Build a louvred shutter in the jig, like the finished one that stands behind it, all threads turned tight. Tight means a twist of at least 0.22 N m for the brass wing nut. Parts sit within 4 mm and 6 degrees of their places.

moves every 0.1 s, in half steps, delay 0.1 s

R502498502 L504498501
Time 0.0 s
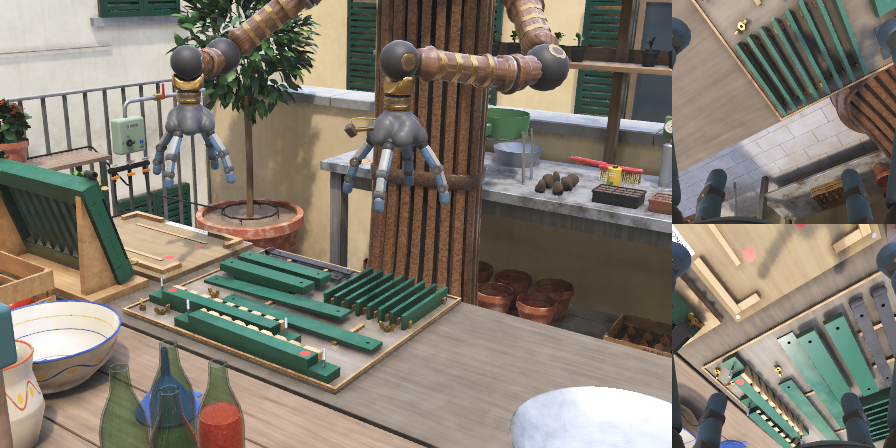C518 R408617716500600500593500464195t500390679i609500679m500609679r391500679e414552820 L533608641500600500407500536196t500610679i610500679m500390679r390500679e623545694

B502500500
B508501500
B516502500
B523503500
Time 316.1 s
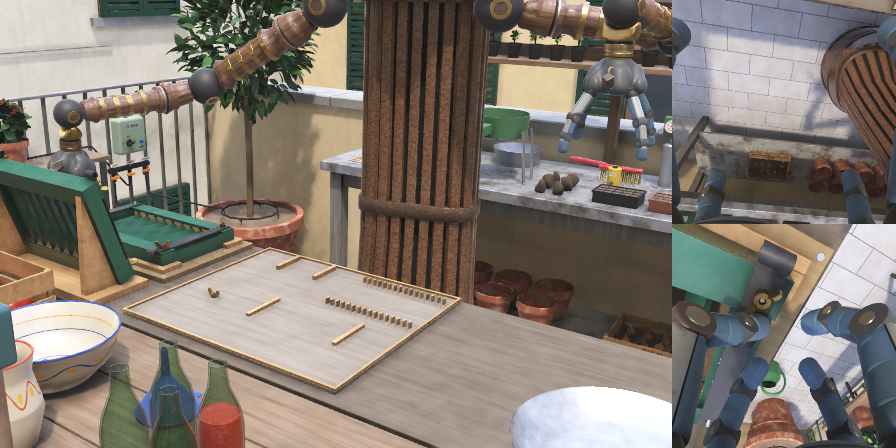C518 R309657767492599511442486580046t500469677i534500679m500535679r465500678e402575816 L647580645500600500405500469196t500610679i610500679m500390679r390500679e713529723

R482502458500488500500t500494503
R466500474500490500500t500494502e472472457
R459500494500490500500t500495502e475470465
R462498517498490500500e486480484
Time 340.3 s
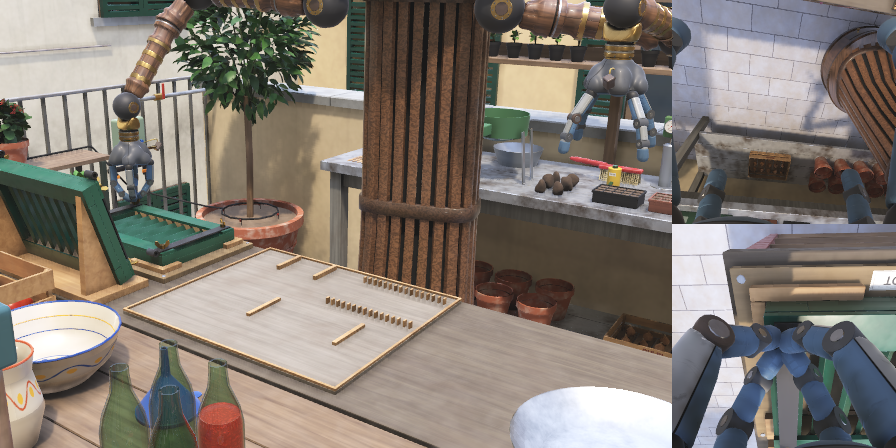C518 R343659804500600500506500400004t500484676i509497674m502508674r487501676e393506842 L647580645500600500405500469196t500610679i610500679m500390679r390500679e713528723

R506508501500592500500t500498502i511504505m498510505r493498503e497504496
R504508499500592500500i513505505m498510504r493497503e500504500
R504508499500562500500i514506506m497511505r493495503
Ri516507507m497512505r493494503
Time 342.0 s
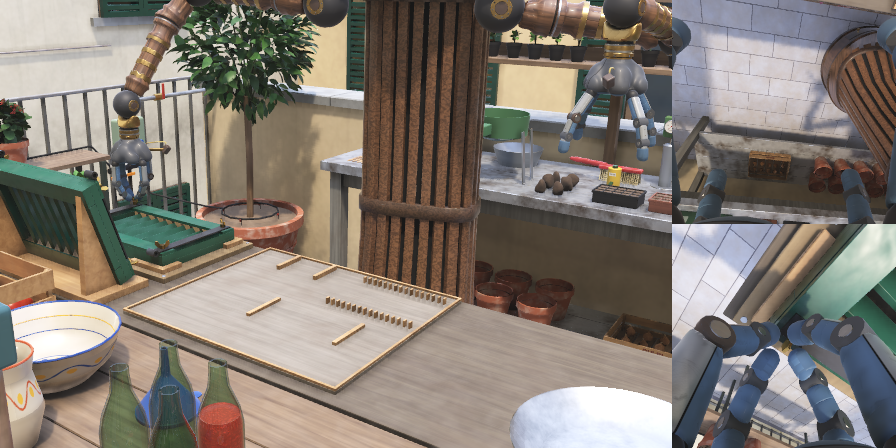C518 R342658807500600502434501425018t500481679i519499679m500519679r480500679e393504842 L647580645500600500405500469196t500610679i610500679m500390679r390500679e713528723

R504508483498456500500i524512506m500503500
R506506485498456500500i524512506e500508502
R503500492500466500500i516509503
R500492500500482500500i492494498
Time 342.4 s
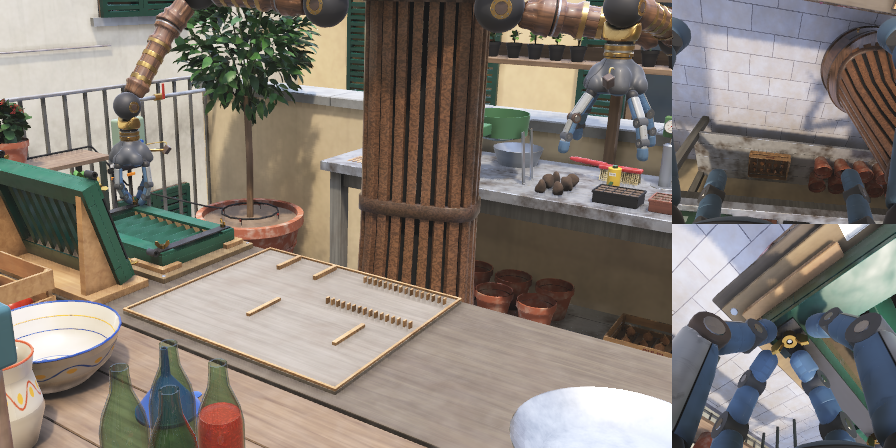C518 R343659805500600500454500411025t500477679i535507683m500522679r478500679e393506843 L647580645500600500405500469196t500610679i610500679m500390679r390500679e713528723

R503488504i483490496
R503480506i482490495
R503472504
R502468500i495498498
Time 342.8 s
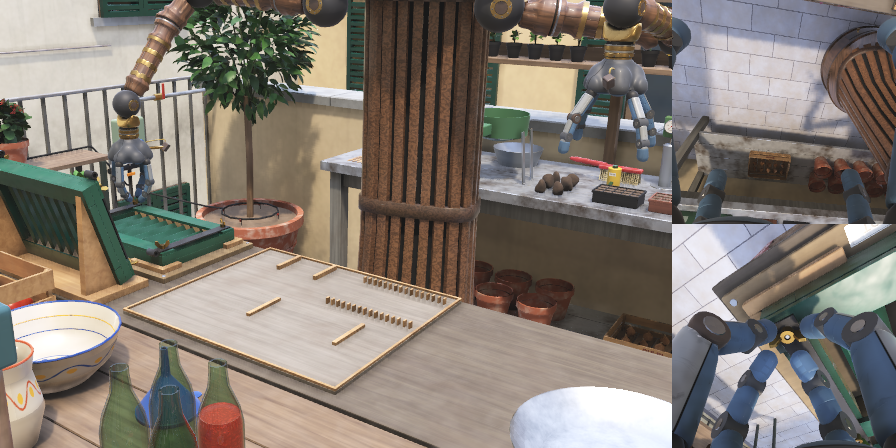C518 R343656804499600500465500406026t500477679i528502681m500522679r478500679e394504844 L647580645500600500405500469196t500610679i610500679m500390679r390500679e713528723

R489472493
R465484483
R459496481e485518476
R477500491e489508481
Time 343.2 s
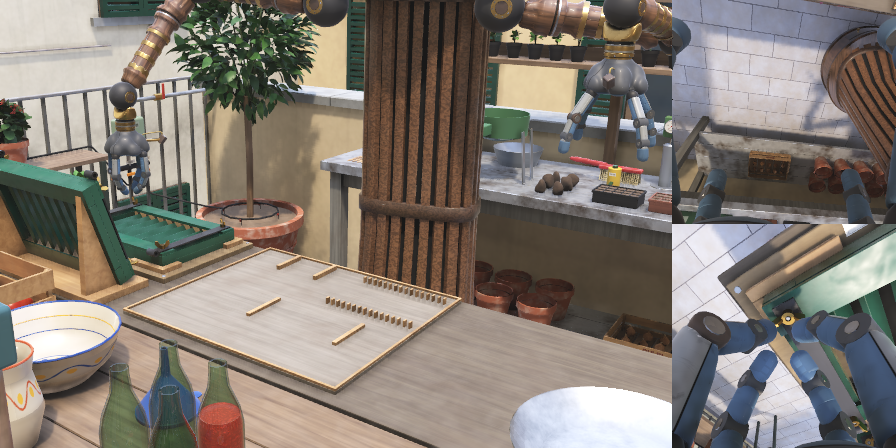C518 R339651802499600500465500406026t500477679i523500679m500522679r478500679e394502844 L648580645500600500405500469196t500610679i610500679m500390679r390500679e713528723

Re497500494
hold
hold
hold
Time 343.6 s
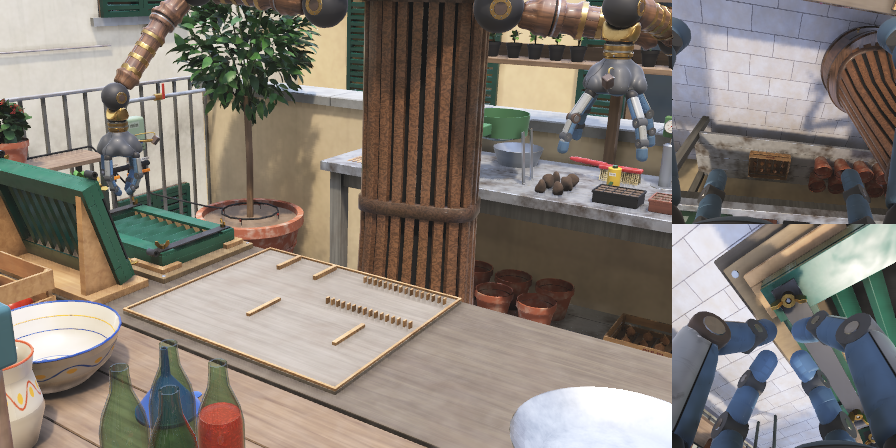C518 R336651801500600500465500406026t500477679i523500679m500522679r478500679e393503841 L647580645501600500405501469196t500610679i610500679m500390679r390500679e713528723

R521506505500482500500t500503500i497500500m500497500r502500500
R538514511500466500500t500503498i495500498m500496498r504500498
R538510513500468500500t500510494i485500492m500485492r515500492
R530502512500476500500t500502499i498500499m500498499r502500499
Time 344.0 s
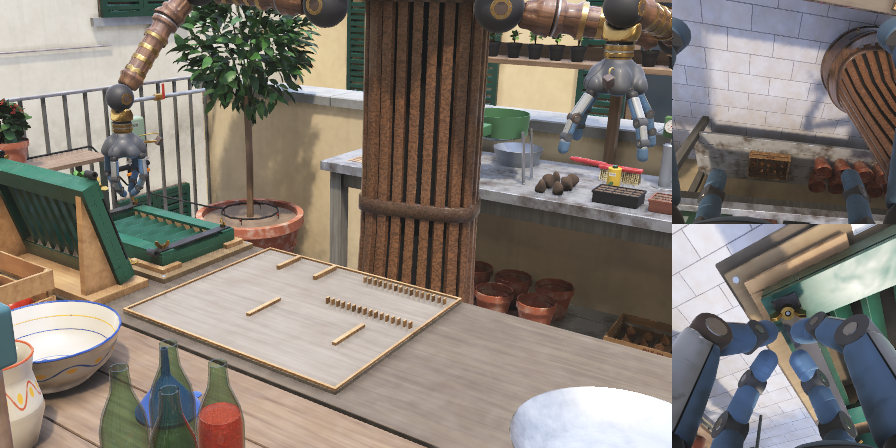C518 R339652802500600500474500404023t500479679i522500679m500522679r478500679e394503844 L647580645500600500405500469196t500610679i610500679m500390679r390500679e713528723

R517502506500486500500t500507497i490500495m500490495r509500495
R506506503t500511495i484500491m500484491r515500491
R502514502t500516490i477500484m500477484r523500485
R502518502t500494504i508500505m500508505r492501505
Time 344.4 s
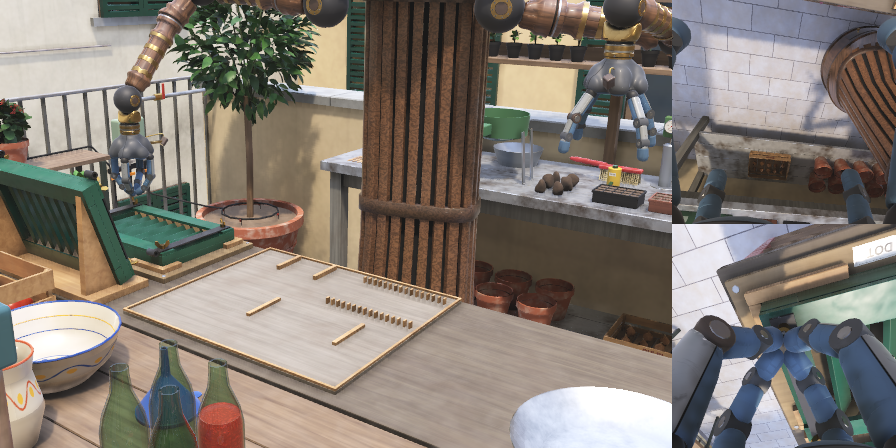C518 R344654803500600500489500401004t500487675i511500674m500511674r489499673e395503846 L648580645500600500405500469196t500610679i610500679m500390679r390500679e713528723

R502520500t500494504i507501504m500507504r492501505
R500518502t500495502i506500503m500506503r493500503
R503516504t500497502i505500503m499505503r491500506e495510493
R502510502500504500500m500504502
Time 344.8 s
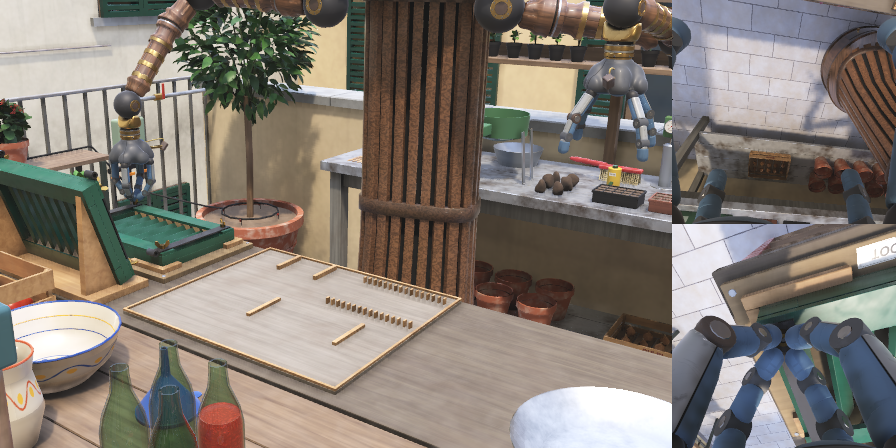C518 R344658803500600500488500401013t500483678i516500677m500516677r484500676e395507845 L647580645500600500405500469196t500610679i610500679m500390679r390500679e713528723

R502504500500522500500i502500502r498500503
R502500500500546500500m501501500r500501500
R500496502500566500500r501501499e494492489
R502498502498580500500m500499500e491484481
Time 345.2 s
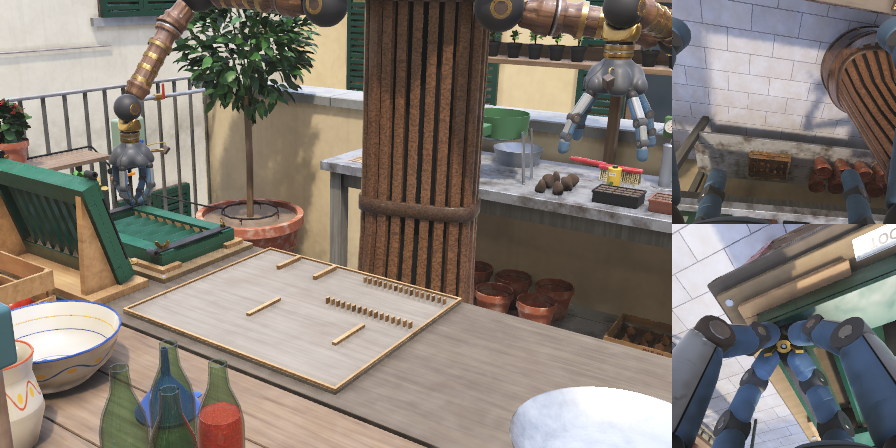C518 R344660803500600500471500404019t500481679i519500679m500519679r480500680e394508844 L647580645500600500405500469196t500610679i610500679m500390679r390500679e713528723

R502498502498586500500r502498499
R502498502500586500500i499504500r503495499e497496494
R502498502500586500500i498506499r504494499
R502498502500588500500i498506499e500500500
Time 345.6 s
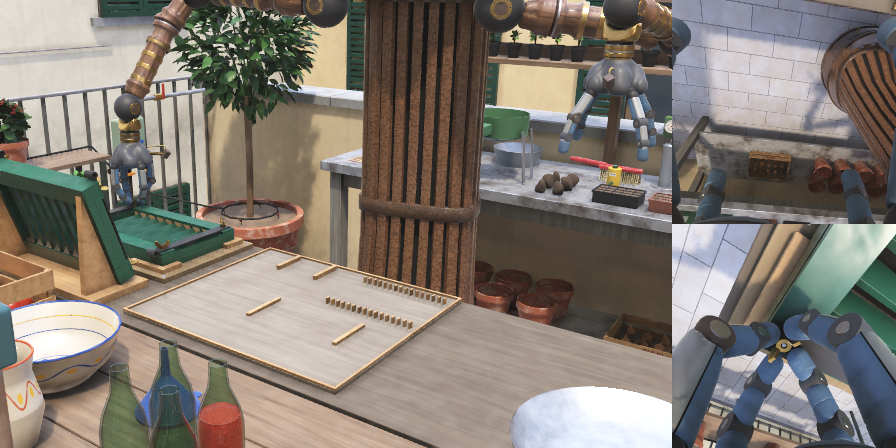C518 R344660803500600500420500440018t500481679i520493680m500519679r478507680e392505841 L647580645500600500405500469196t500610679i610500679m500390679r390500679e713528723

R502498502500588500500r505492498
R502500502500582500500i497510499r505489498e500502500
R502500500500552500500i497513499r505486498
R502498502i497515499r505484498
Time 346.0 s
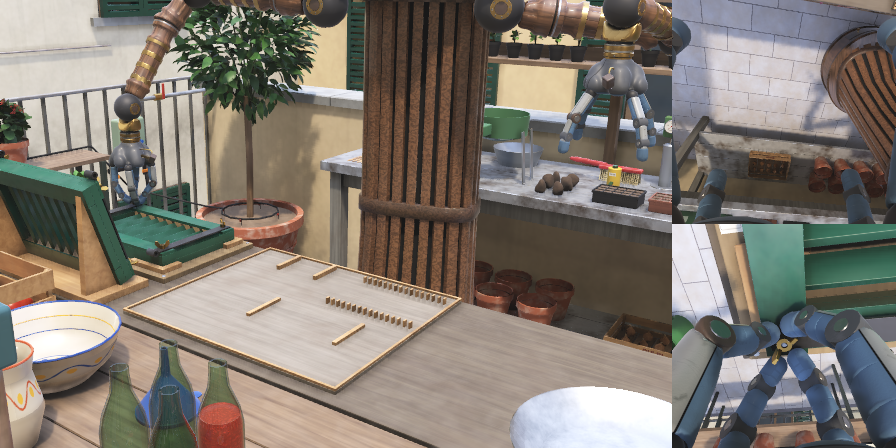C518 R344660803500600500400500501018t500481679i520489679m500518679r480512679e392505841 L647580645500600500405500469196t500610679i610500679m500390679r390500679e713528723

Ri496517498r506482497
Ri496519498r506480497
R502498500500496500500t500498500i498520498m500503500r504479497e503508508
R502498500500462500500t500496500i500521498m500504500r501478497e520538542
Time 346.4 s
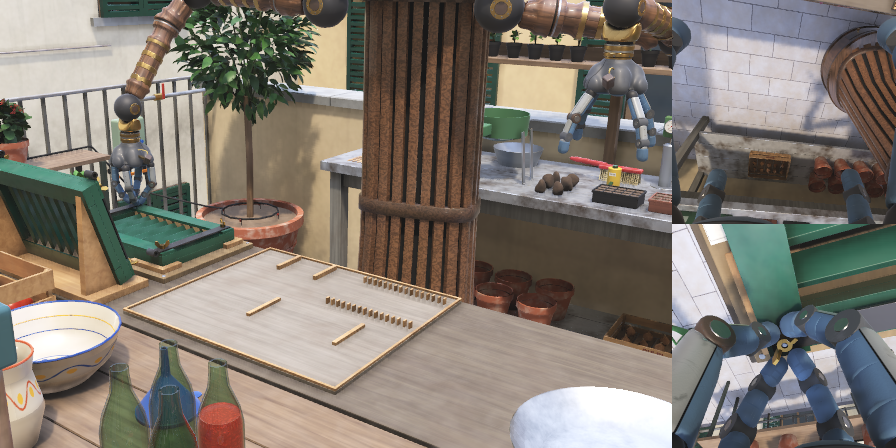C518 R344660803500600500400500508018t500481679i520489679m500518679r480512679e392505841 L647580645500600500405500469196t500610679i610500679m500390679r390500679e713528723

R502498502500426500500i501522498r501477497e533556562
R503496504500412500500i501521498r502478497
R502494502500412500500i501521498r502478497
R502492498498440500500i501518498r502480497
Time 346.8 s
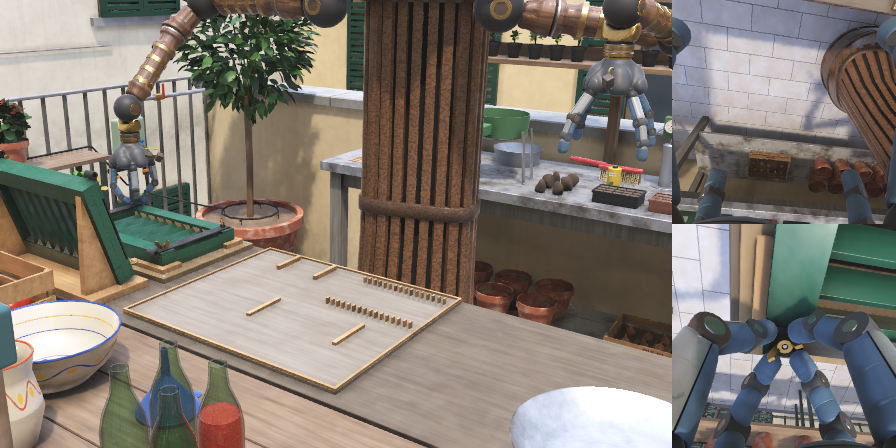C518 R344660804500600500408501460025t500477679i522499678m500522679r478502678e397514850 L647580645500600500405500469196t500610679i610500679m500390679r390500679e713528723

R501492496498478500500r503486497
R500486500i498509498r502495499e498486498
R500480500i498498500r499508502
R500472502i499489502r498515503
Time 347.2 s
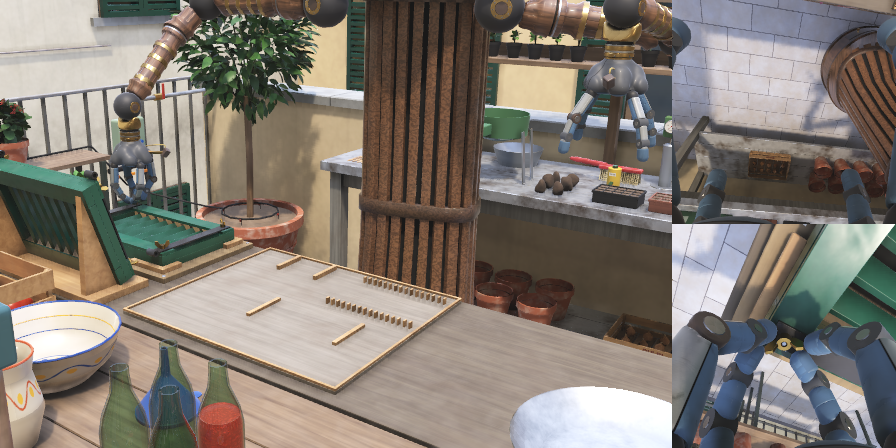C518 R344659803500600500423500437026t500477679i523517676m500522679r479481675e398513851 L647580645500600500405500469196t500610679i610500679m500390679r390500679e713528723

R500462502500498500500i500487503r498514503
R490460483500482502500i500489502r498511502
R476470457500460500500i500492501r499507501e482490470
R465482438500446500500
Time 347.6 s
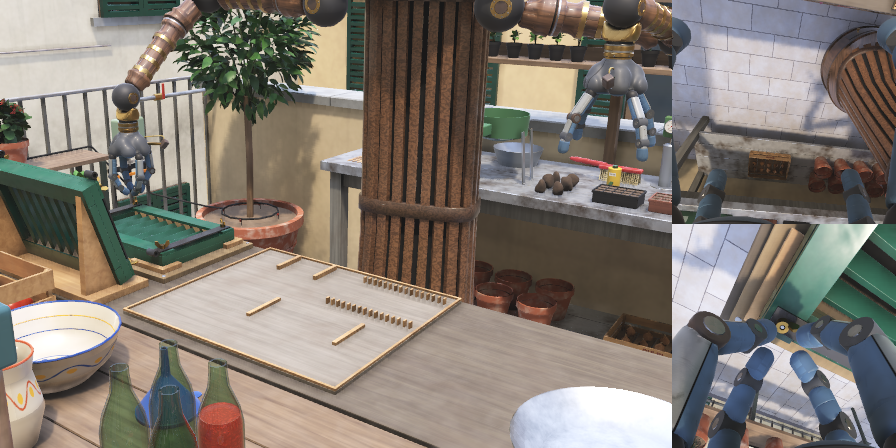C518 R343652803500600500424500435026t500477679i523507679m500522679r478495678e399508852 L647580645500600500405500469196t500610679i610500679m500390679r390500679e713528723

R460486431500440500500
R460490433500438500500e477534463
R461492435500436500500e478532459
R461494437500436502500e475526449
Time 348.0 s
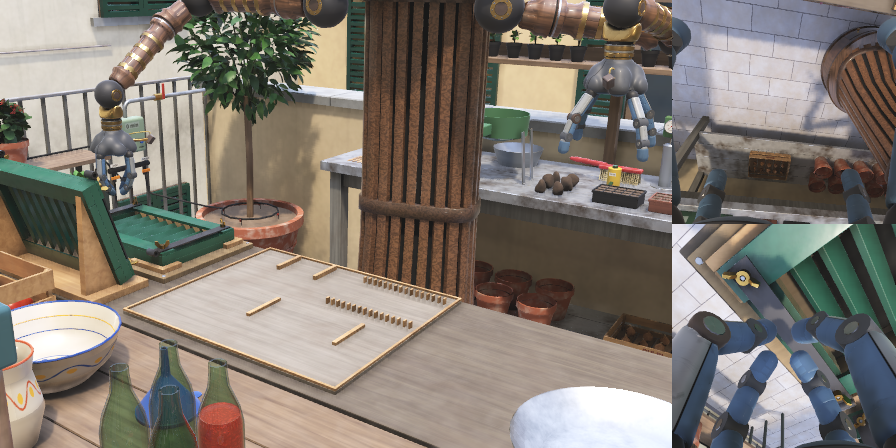C518 R334648787500600500463500407026t500477679i523500679m500522679r477500679e393512843 L647580645500600500405501469196t500610679i610500679m500390679r390500679e713528723

R463496434500438502500e476524447
R461498435500438502500e478526444
R462500433500438500500e477526437
R460500433500438500500
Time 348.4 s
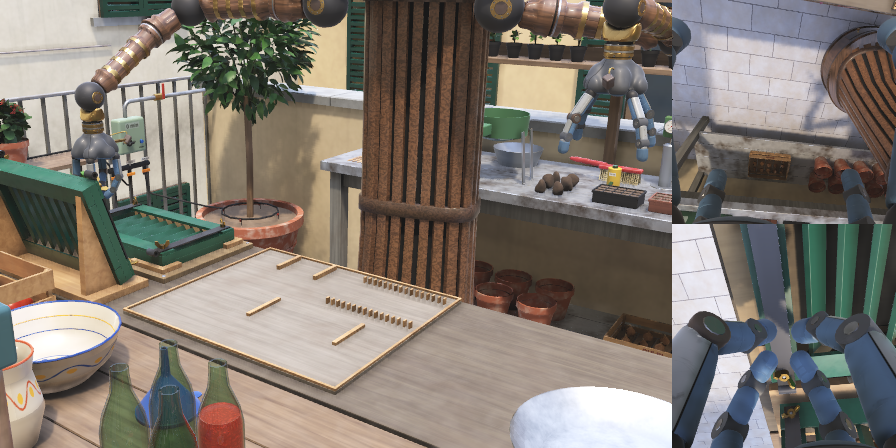C518 R325647772500600500511500401026t500477679i523500679m500522679r477500679e388519831 L647580645500600500405500469196t500610679i610500679m500390679r390500679e713528723

R460504433498438502500
R463504436498440502500
R465506440500442502500e486526427
R473512453500454502500
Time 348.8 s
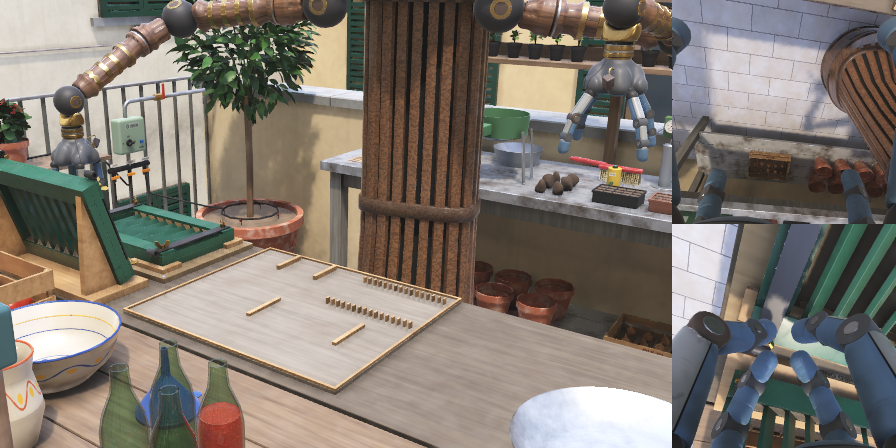C518 R317648759501600500551499414026t500477679i523500679m500522679r477500679e384526817 L647580645500600500405500469196t500610679i610500679m500390679r390500679e713528723

R484518472500472502500
R494514489498488502500
R500504498498496502500
hold
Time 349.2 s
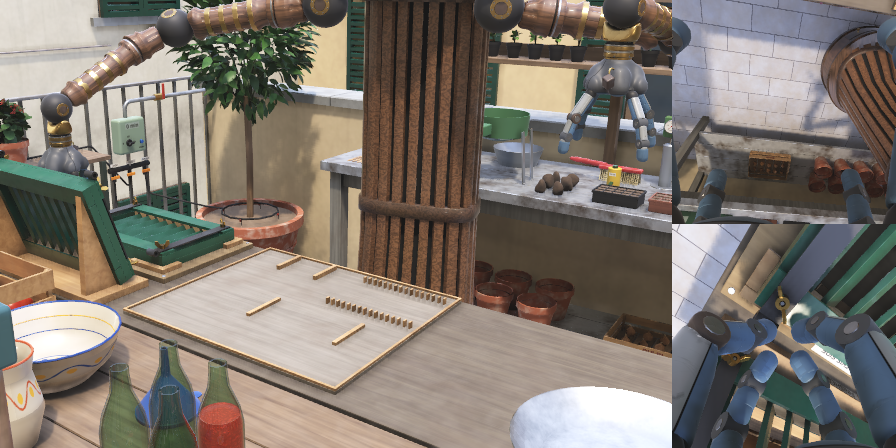C518 R311652749501600500574500433026t500477679i523500679m500522679r477500679e383532807 L647580645500600500405500469196t500610679i610500679m500390679r390500679e713528724

hold
hold
hold
hold
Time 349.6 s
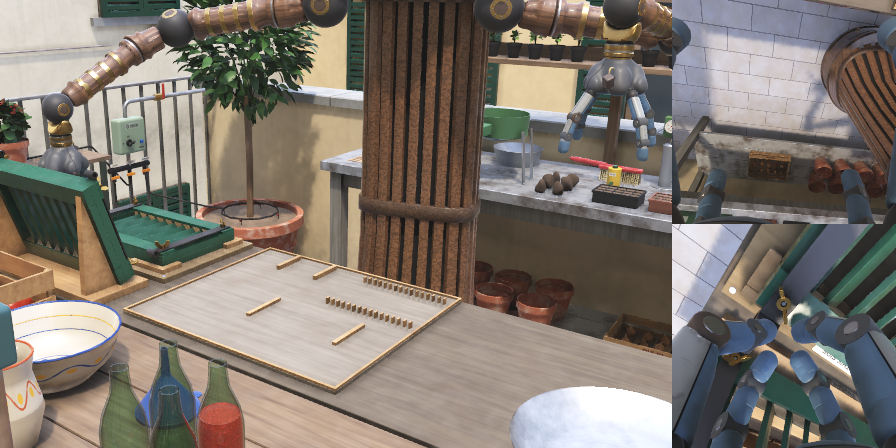C518 R311652750500600500574500433026t500477679i523500679m500522679r477500679e383531807 L647580645500600500405500469196t500610679i610500679m500390679r390500679e713528724

R502496500
hold
hold
hold
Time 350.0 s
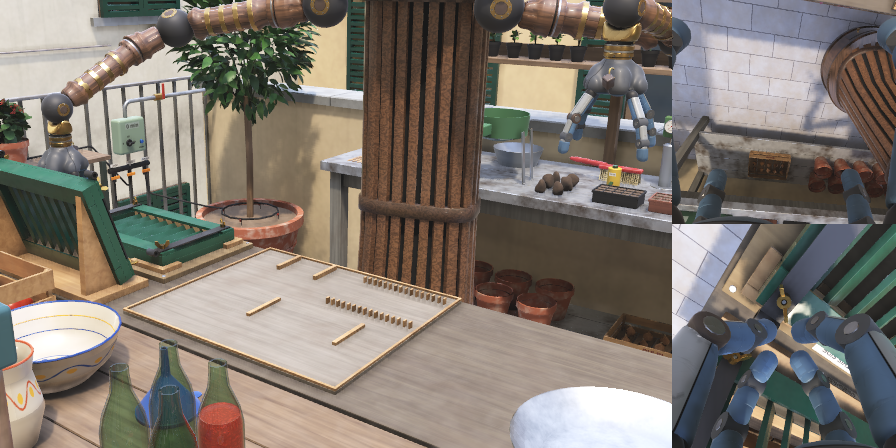C518 R311652749500600500574500433026t500477679i523500679m500522679r477500679e383531807 L647580645500600500405500469196t500610679i610500679m500390679r390500679e713528724

R501502520500490500500t500504500i496500500m500497500r504500500
R501506538500482500500t500506497i491500496m500492496r508500496
R502504540500482500500t500502500i498500500m500498500r502500500
R502500530500486500500t500505498i493500497m500494497r506500497
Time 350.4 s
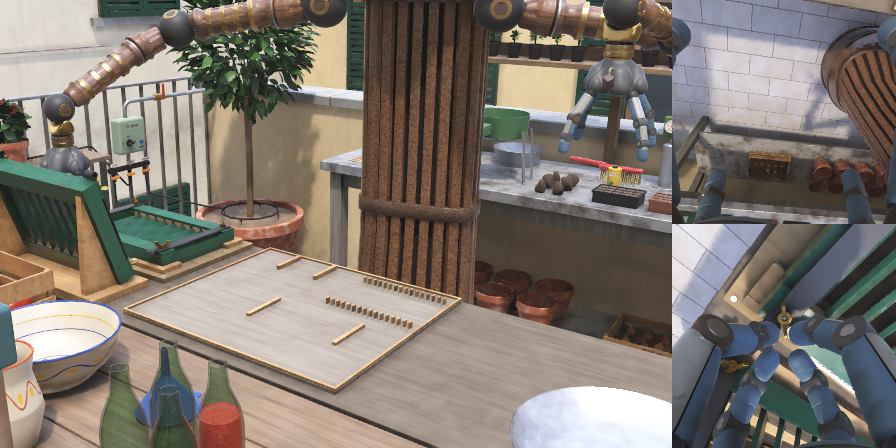C518 R311653755500600500580500440017t500481678i518500678m500518677r482500677e383532810 L647580645500600500405500469196t500610679i610500679m500390679r390500679e713528724

R500502516t500510495i486500492m500487493r514500493
R501508504t500501500i499500500m501500500r501500500
R502512500t500503498i494500497m500495497r506500497
R504516499t500494503i508500504m500506504r493500504
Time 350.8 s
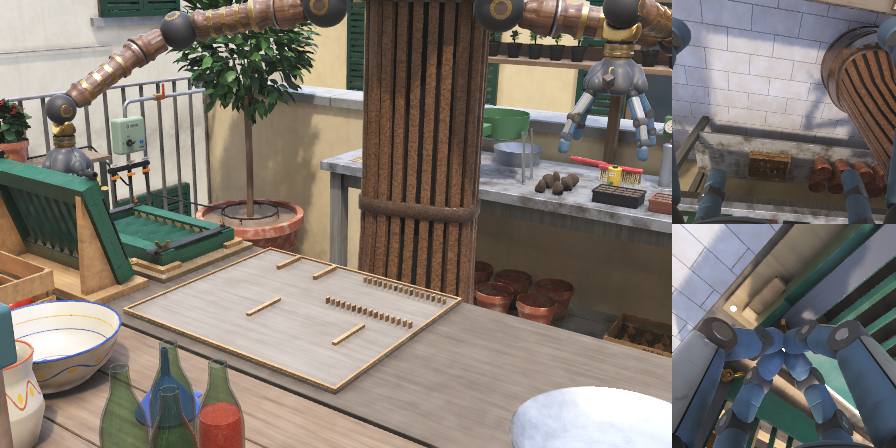C518 R311655757500600500582500443008t500486676i512500675m500514675r487500675e384533812 L647580645500600500405500469196t500610679i610500679m500390679r390500679e713528723

R502516500i506500503e503508492
R502516502m500505504r493500504e498510486
R502514502e501508490
R502510502500504502500
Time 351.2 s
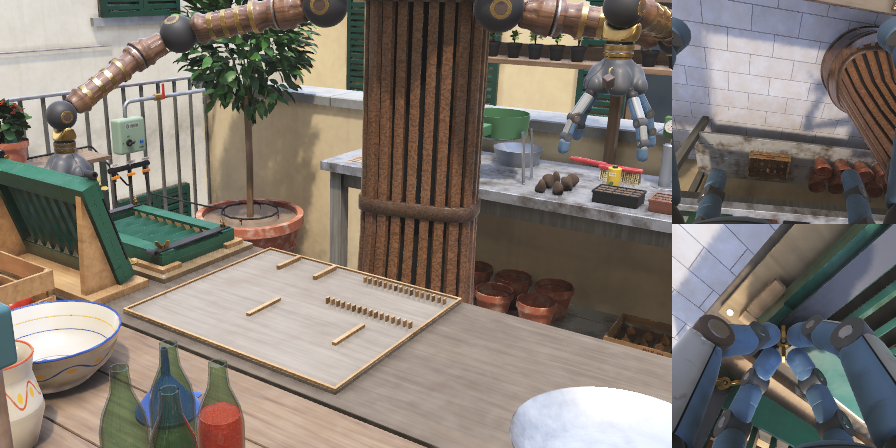C518 R311658757500600500582500443016t500481678i518500678m500518678r482500678e384536810 L647580645500600500405500469196t500610679i610500679m500390679r390500679e713528724

R502502502500522500500
R502498502500546500500
R502498502500570500500e499498496
R502498502500586500500
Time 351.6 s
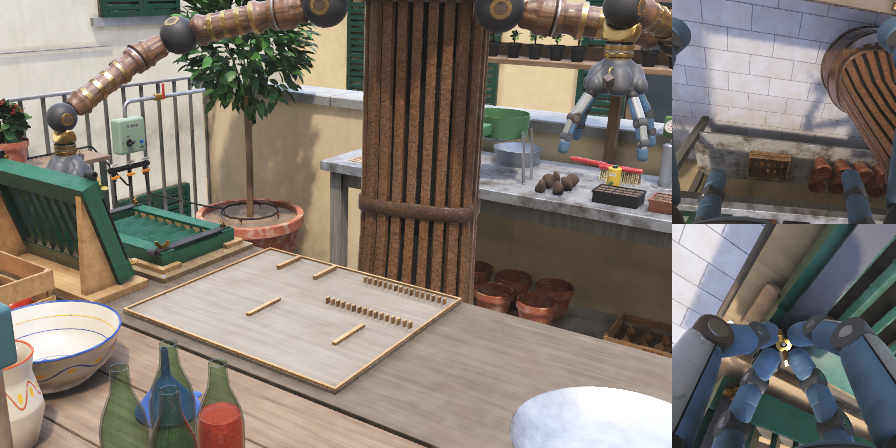C518 R311660757500600500565500424019t500481679i518500678m501519679r481500679e384537810 L647580645500600500405500469196t500610679i610500679m500390679r390500679e713528723

R502498502500592500500t500501500e497492490
R502498502500592500500
R502498502500592500500
R504498501500594500500t500501500e497492492
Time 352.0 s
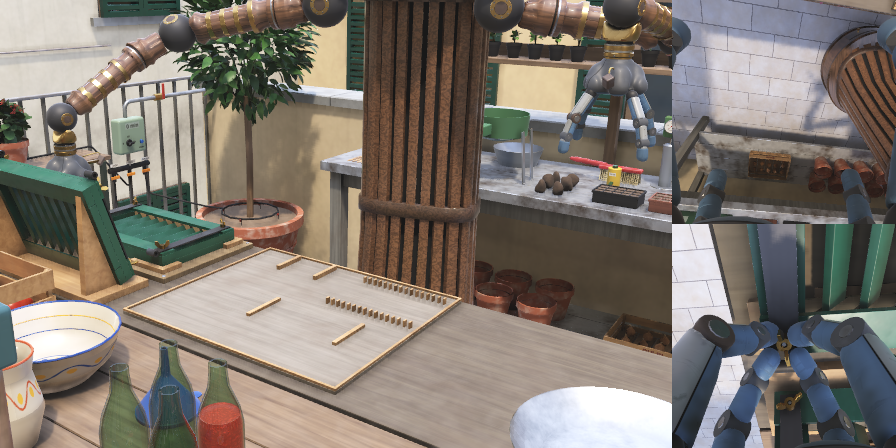C518 R311660757500600500510500401019t500481679i518500678m501519679r481500679e384535809 L647580645500600500405500469196t500610679i610500679m500390679r390500679e713528724

R504498501500594500500m498499499
R504498499500594500500t500501500m497499499
R504498499500594500500e497494490
R504498499500594500500m495498498
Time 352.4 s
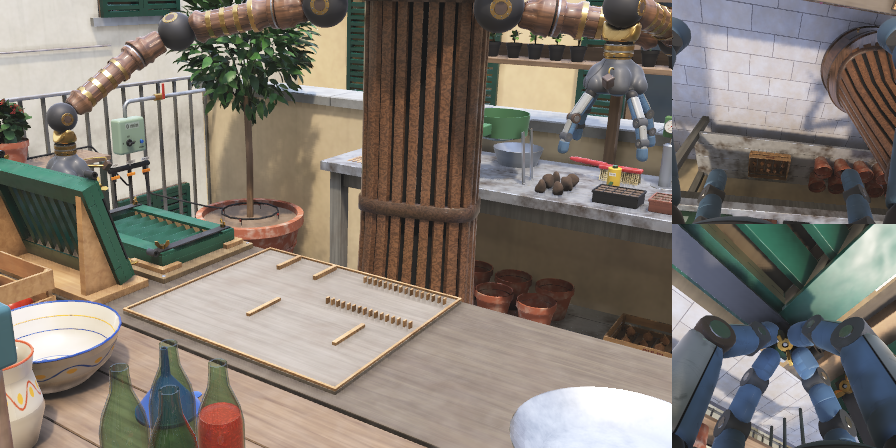C518 R311660758500600500435500424020t500481679i518500678m503520679r481500679e383534809 L647580645500600500405500469196t500610679i610500679m500390679r390500679e713528723

R504498499498594500500m494497498e497492492
R504498499498594500500m493496498
R504498497500594500500e496492486
R502498498500594500500t500502499
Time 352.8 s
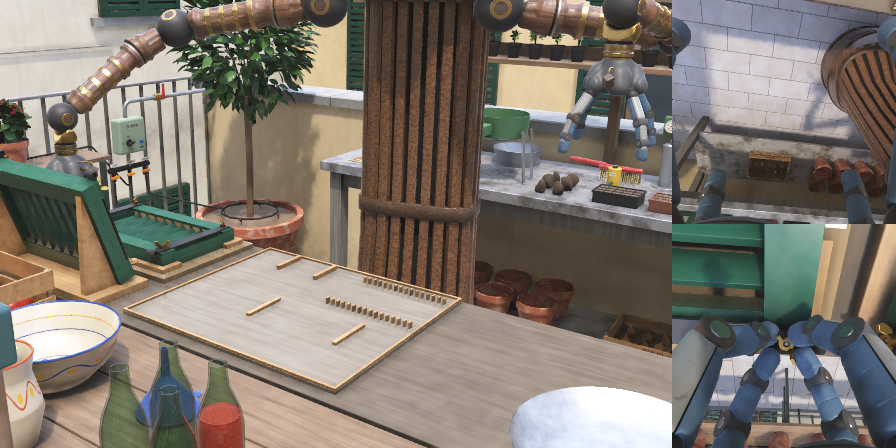C518 R311660758500600500401500486021t500481679i518500678m506521679r481500679e383532807 L647580645500600500405500469196t500610679i610500679m500390679r390500679e713528723

R501498496498594500500m490495498e496492488
R501498496498570500500m489494498
R499498494500534500500m487494498
Rm485493498
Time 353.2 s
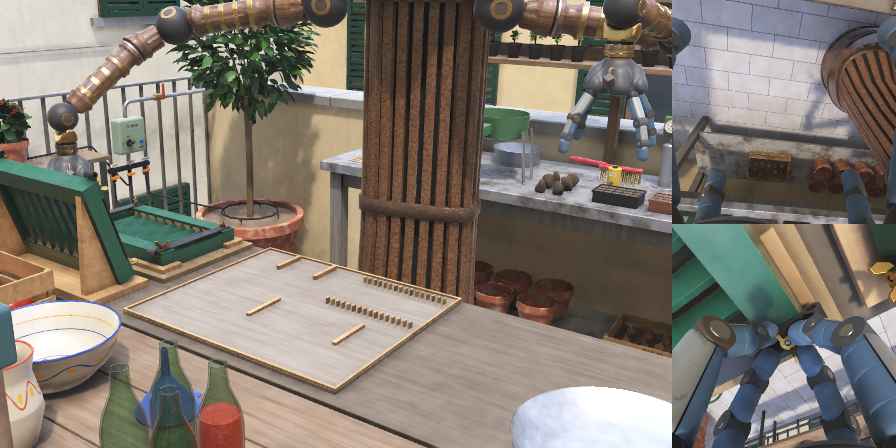C518 R312660758501600500409500541021t500480680i520500679m510521679r481500679e382530806 L647580645500600500405500469196t500610679i610500679m500390679r390500679e713528723

Rt500503498m483493498
R500498500500500500500m482493497
Rm481493497
Rt500504498i498501500m480493496
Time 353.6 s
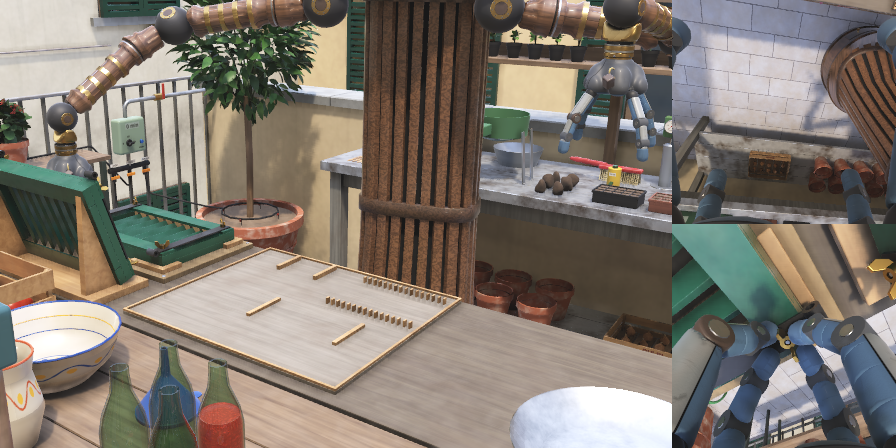C518 R311660758501600501409500541021t500480679i520499679m509520679r481500679e382530805 L647580645500600500405500469196t500610679i610500679m500390679r390500679e713528723

R502498500m479492496
Rm478492496
R502498502500500500500m477492495
Rt500505498m476491495
Rm475491495
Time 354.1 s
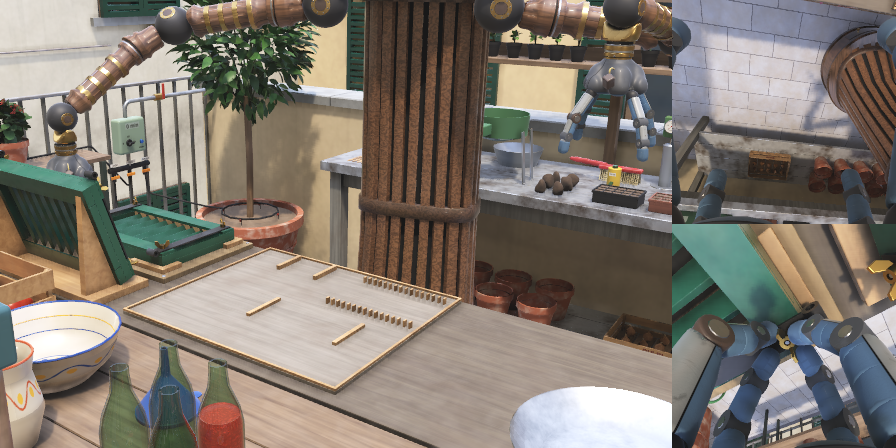C518 R311660758501600501408500540021t500480679i519500679m508520679r481500679e382529805 L647580645500600500405500469196t500610679i610500679m500390679r390500679e713528723

Ri498501499m474491495
R502498502500500500500m473491494
Rt500505497m473490493
Ri499501499m472490493
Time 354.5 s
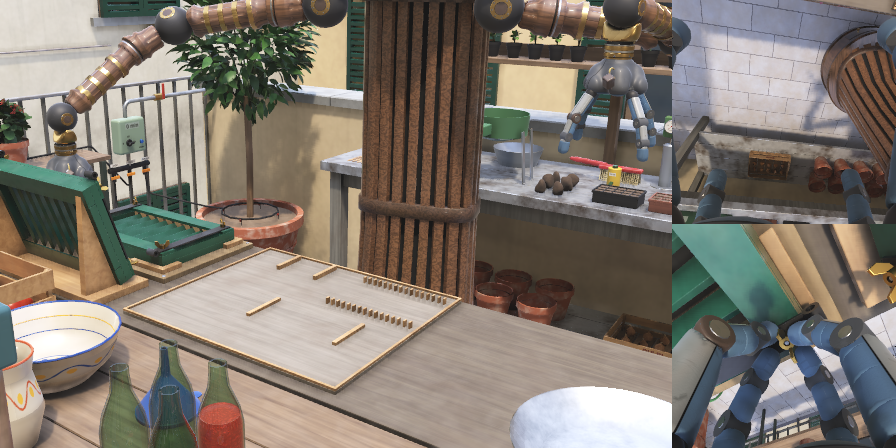C518 R311660758501600501407500538020t500480679i519500679m507520680r481500679e382530805 L647580645500600500405500469196t500610679i610500679m500390679r390500679e713528724

Rt500506497m471490492
R503498504500504500500t500503497i502501499m471492492r497500500
R502498502498486500500t500501497i505501499m470494492r496500500e506520515
R502498500498462500500i505500500m469495492e512540527
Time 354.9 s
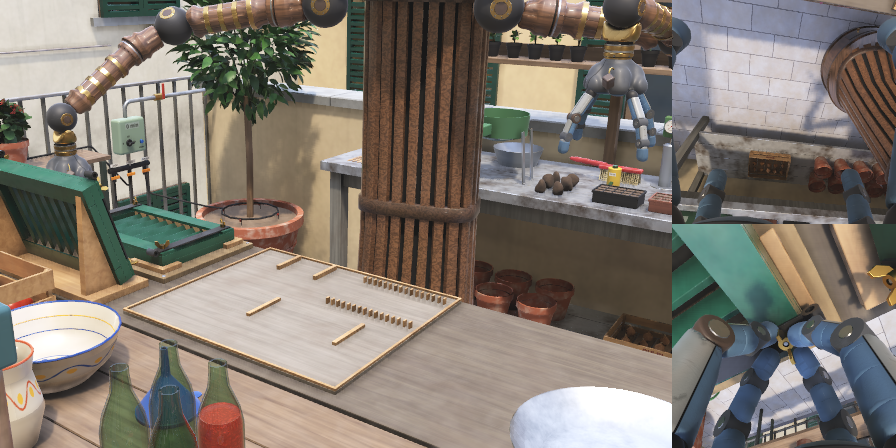C518 R311660758501600501407500537020t500480679i518501678m504520679r481500679e382530805 L647580645500600500405500469196t500610679i610500679m500390679r390500679e713528724

R502494502498452500500t500500498m470495492
R503492504500456502500
R501490506500474502500t500499500i501499501m477496494
R501486510i498499500m502497499r503500499
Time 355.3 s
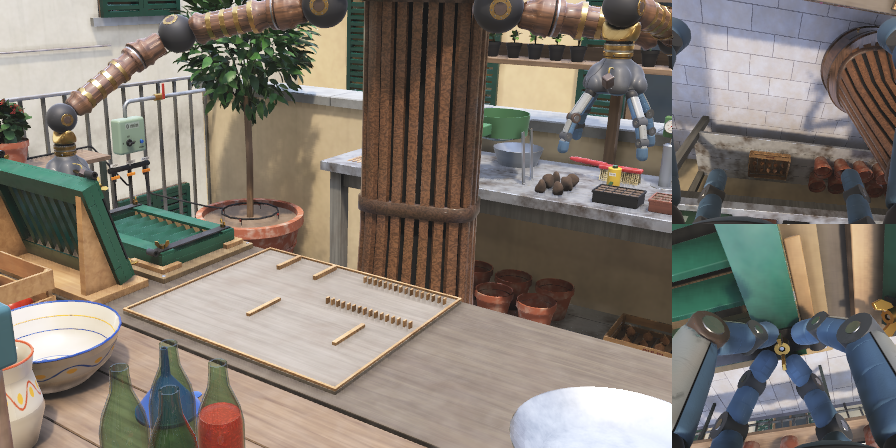C518 R311660756500600500400500504022t500479677i522501678m490521677r478500679e384535809 L647580645501600500405501469196t500610679i610500679m500390679r390500679e713528724

R503480510t500504499i493499497m518491497r509500496
R503476504t500507497i487500493m521490498r514500493
R502468498500500500500t500507497i487500493m513488495r513500493
R509462491500494498500t500495503i506500503m505506503r492500503
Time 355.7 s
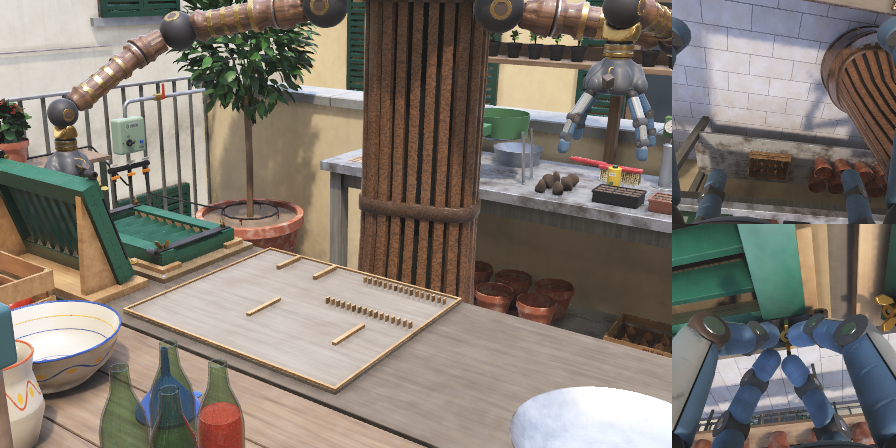C518 R311656759500600500400500501016t500482676i517500676m495518676r485500675e384533812 L647580645500600500405500469196t500610679i610500679m500390679r390500679e713528723

R529464478500474500500e495466507
R551472463500452500500m501509505e497462506
R563482457500440500500e499472506
R564488455500438500500e498482500
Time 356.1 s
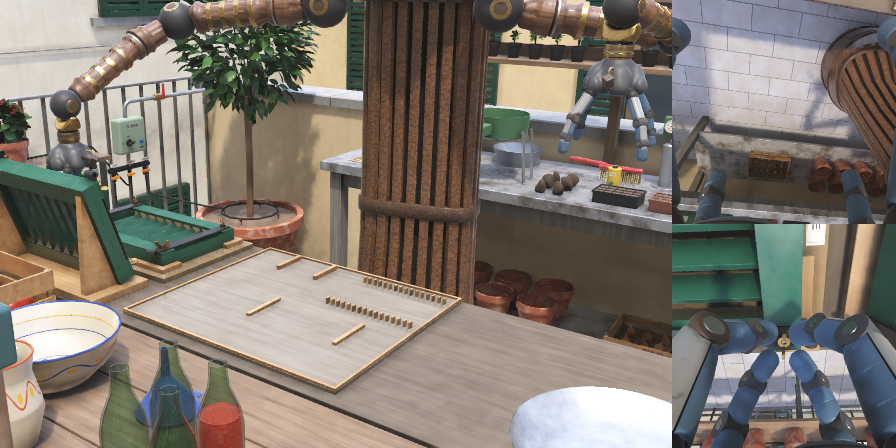C518 R317650753500600500402500481025t500478679i521500678m500522678r479500678e383526814 L647580645501600500405501469196t500610679i610500679m500390679r390500679e713528723

R566490452500436498500e497486494
R564490451500436498500e497488490
R566492451500436500500e496488488
R566492451500436500500e496488484
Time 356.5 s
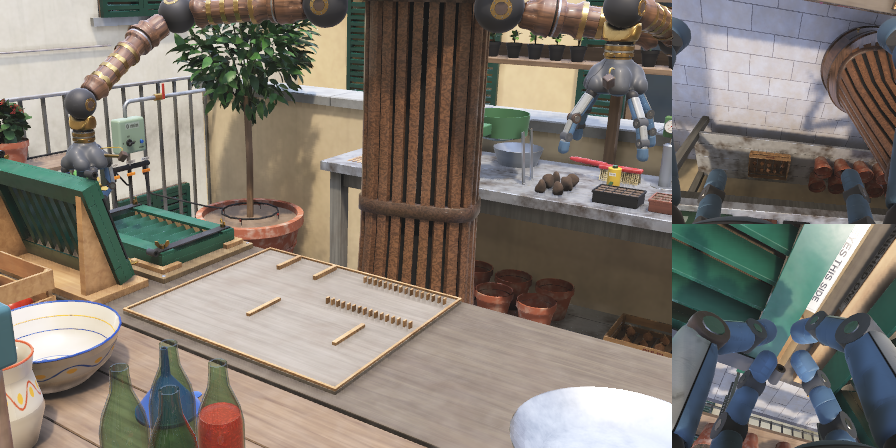C518 R331648742500600500423500437026t500477679i522500678m500523679r477500678e383521814 L647580645500600500405500469196t500610679i610500679m500390679r390500679e713528723

R566492452500436498500e495488478
R566494452500438498500
R564496453500438500500
R564498453500436500500
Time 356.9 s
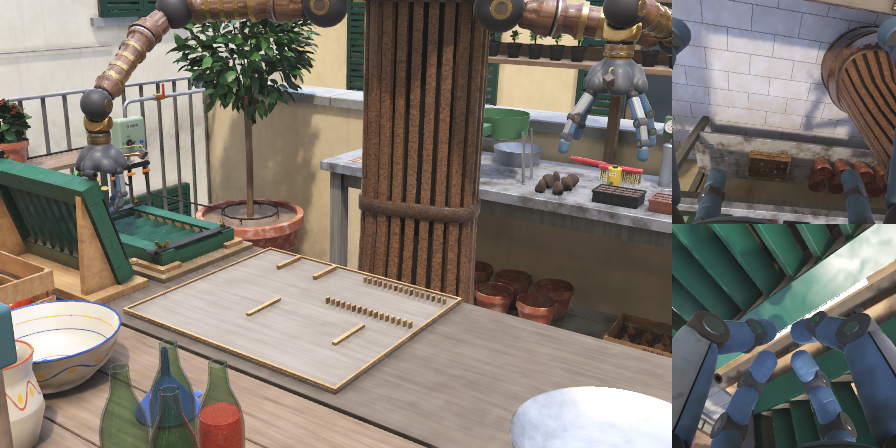C518 R345646731500600500462500407026t500477679i522500678m500523679r477500678e382518810 L647580645500600500405500469196t500610679i610500679m500390679r390500679e713528723

R564498453500436498500e496494470
R564498453500438498500e495492464
R564500451500438500500e495500460
R566504452500436500500e496504458
